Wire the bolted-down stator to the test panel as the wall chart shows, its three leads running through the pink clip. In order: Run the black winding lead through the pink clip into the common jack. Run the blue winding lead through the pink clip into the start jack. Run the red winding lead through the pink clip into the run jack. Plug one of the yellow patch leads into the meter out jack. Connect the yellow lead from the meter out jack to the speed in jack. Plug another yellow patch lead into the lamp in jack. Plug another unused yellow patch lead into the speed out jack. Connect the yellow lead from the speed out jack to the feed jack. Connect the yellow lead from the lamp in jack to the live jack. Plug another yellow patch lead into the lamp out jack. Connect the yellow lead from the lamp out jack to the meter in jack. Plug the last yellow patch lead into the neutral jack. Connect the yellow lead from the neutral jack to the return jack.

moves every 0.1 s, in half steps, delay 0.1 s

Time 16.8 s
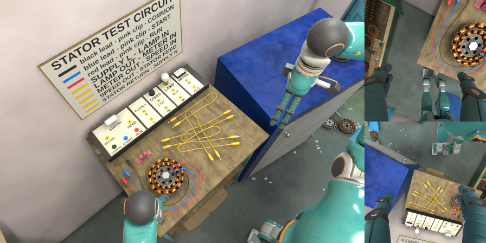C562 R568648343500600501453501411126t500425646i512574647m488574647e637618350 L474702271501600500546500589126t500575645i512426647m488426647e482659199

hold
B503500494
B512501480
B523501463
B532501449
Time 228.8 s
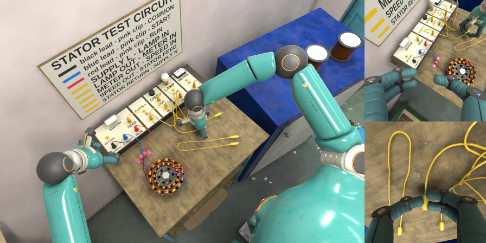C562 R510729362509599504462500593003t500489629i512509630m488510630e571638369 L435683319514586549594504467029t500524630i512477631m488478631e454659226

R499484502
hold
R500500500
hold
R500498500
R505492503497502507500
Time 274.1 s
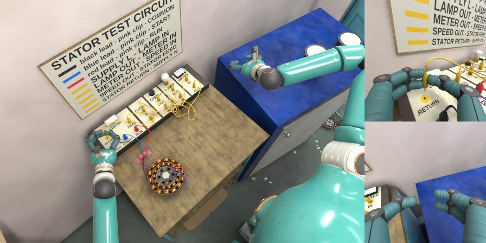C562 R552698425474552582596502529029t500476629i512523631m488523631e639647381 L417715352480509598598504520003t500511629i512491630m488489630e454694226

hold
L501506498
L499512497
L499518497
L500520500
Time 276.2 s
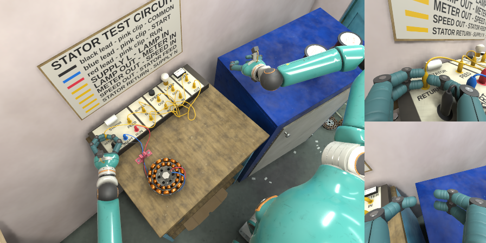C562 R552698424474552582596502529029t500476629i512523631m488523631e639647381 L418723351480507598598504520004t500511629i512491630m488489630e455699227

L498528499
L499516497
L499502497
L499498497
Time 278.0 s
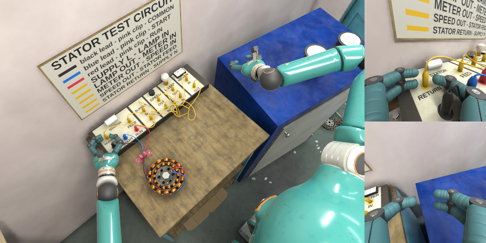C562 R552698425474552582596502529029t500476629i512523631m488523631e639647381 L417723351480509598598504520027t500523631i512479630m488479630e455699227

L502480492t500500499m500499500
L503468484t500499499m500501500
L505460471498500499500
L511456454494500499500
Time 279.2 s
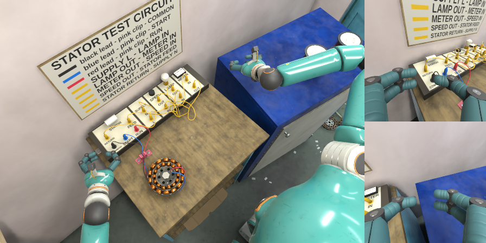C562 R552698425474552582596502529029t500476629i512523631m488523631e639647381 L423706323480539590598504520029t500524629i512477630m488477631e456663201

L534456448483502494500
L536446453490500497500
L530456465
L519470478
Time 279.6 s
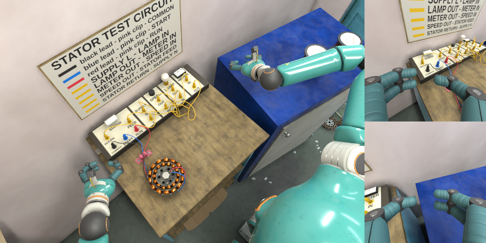C562 R552698425474552582596502529029t500476629i512523631m488523631e639647381 L430697314481546587598504519029t500524629i512477630m488477631e460658193

L509486491
hold
hold
hold
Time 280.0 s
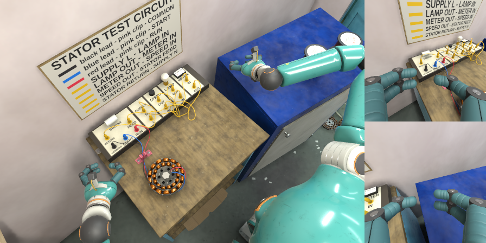C562 R552698425474552582596502529029t500476629i512523631m488523631e639647381 L431694312482547587598503519029t500524629i512477630m488477631e462657190

hold
hold
hold
hold
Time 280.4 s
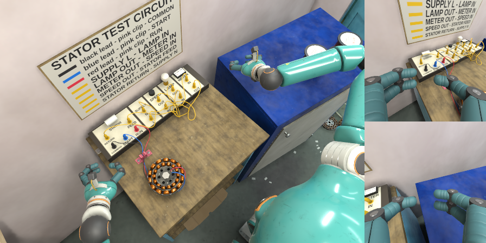C562 R552698425474552582596502529029t500476629i512523631m488523631e639647381 L431694312482547587598503519029t500524629i512477630m488477631e462657190

hold
hold
hold
hold
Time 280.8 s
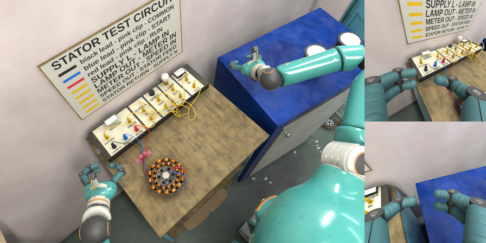C562 R552698425474552582596502529029t500476629i512523631m488523631e639647381 L431694312482547587598503519029t500524629i512477630m488477631e462657190

done
